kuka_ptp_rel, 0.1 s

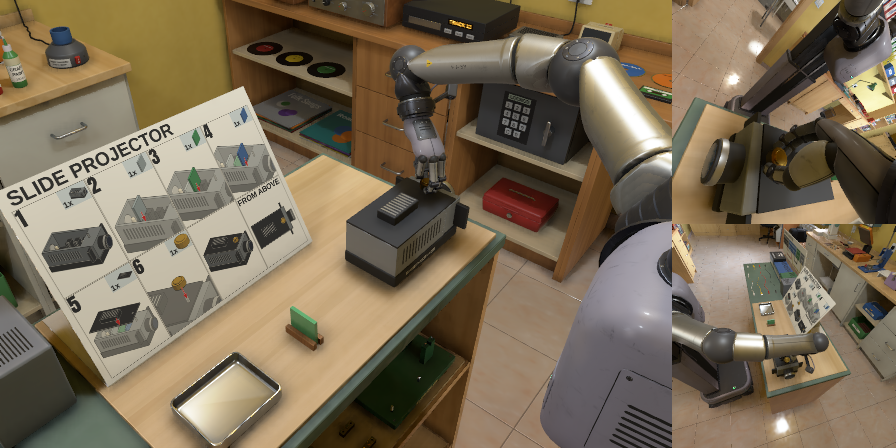R joints 116 52 40 61 141 102 37, 450 -356 921, 1 0 -100, -76 64 -1, 20, tips 15 24 104, 20 56 105, 5 56 104, -8 35 48. Torso joints 736. Base. Camera 101 423 1483, 45 -64 -62, -82 -57 0

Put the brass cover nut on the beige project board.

PTP_REL {A1 1.25, A2 -0.60, A3 -0.44, A4 3.59, A5 -5.49, A6 -0.06, A7 -8.42}
GRIP(3.9)
SET_index({index_x 0.6, index_y 1.1, index_z 0.0})
SET_middle({middle_x 0.4, middle_y 1.6, middle_z 0.7})
